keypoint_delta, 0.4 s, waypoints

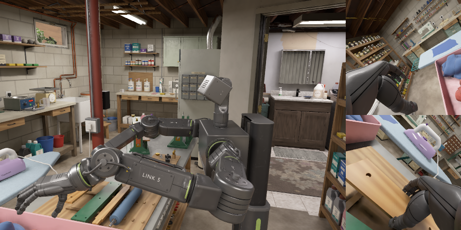R -421 588 1068, 0 100 0, -97 1 25, 55, tips 13 3 105, 18 71 105, 3 71 105, -11 71 102, -23 68 92. L -308 339 512, -43 90 -4, 88 43 20, 56, tips 13 -5 104, 18 -74 105, 3 -74 105, -10 -75 102, -23 -74 92. Base. Camera 667, 0 20 98, 100 -2 0

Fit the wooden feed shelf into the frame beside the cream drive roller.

R502471503485501504513500496t499519499i500490499m500494499r500498500l500501500 L500500500496498499504502501t500500500i500500500m500500500r500500500l500500500 B500500500
